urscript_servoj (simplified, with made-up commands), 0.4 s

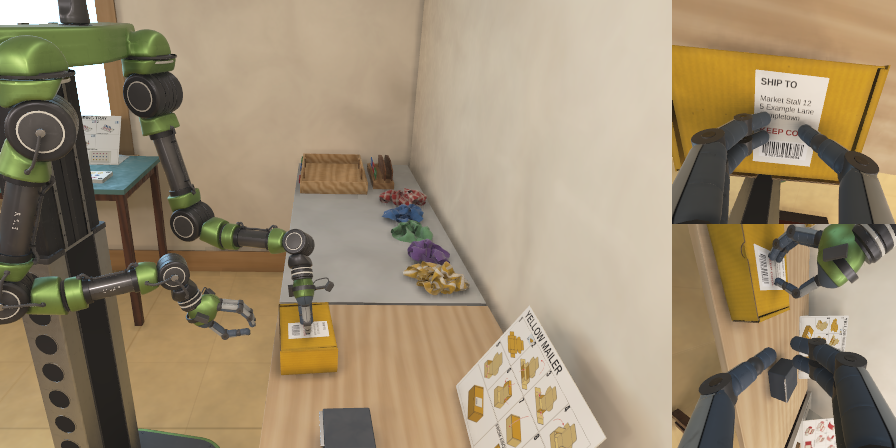R joints -32 -27 122 -7 -72 16, 421 -65 995, 86 25 -44, 42 13 90, 16, tips 0 -17 146, 12 15 146, -12 16 146. L joints -10 8 86 34 -74 111, 546 85 915, 8 4 -100, 28 -96 -2, 30, tips 0 24 145, 12 -23 146, -12 -23 147. Torso joints 775. Base. Camera 794 -1104 1739, -13 91 -39, 99 16 3
right: servoj([-0.5537, -0.4670, 2.1226, -0.1205, -1.2581, 0.2866])
right: rq_move(223)
right: set_thumb([0.000, -0.017, 0.146])
right: set_index([0.012, 0.015, 0.146])
right: set_middle([-0.012, 0.016, 0.146])
left: servoj([-0.1793, 0.1425, 1.5025, 0.5863, -1.2853, 1.9338])
left: rq_move(194)
left: set_thumb([0.000, 0.024, 0.145])
left: set_index([0.012, -0.023, 0.146])
left: set_middle([-0.012, -0.023, 0.147])
set_torso([0.775])
set_base([0.000, 0.000, 0.0000])

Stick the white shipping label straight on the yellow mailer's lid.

right: servoj([-0.5563, -0.4694, 2.1255, -0.1222, -1.2583, 0.2892])
right: rq_move(222)
right: set_index([0.012, 0.016, 0.146])
left: servoj([-0.2104, 0.0668, 1.6378, 0.5680, -1.3167, 1.9930])
left: set_thumb([0.000, 0.025, 0.146])
set_base([0.000, 0.000, -0.0003])
